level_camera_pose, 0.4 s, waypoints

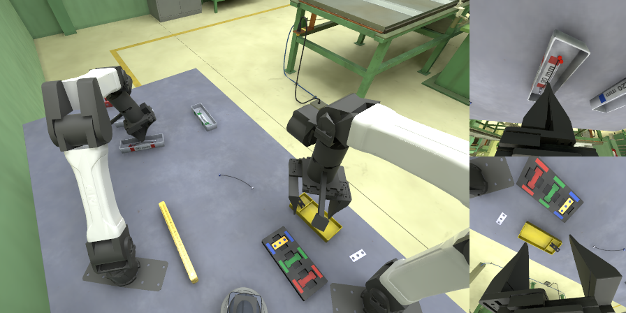R 179 504 266, 1 100 -2, -99 2 15, 75. L -333 610 607, 29 95 12, -40 1 92, 0. Camera 642, 0 76 65, 100 0 0
R545626316501600498401502515075 L417652402529595512460501592000

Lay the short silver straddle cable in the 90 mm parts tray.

L417655401529595512459501591000
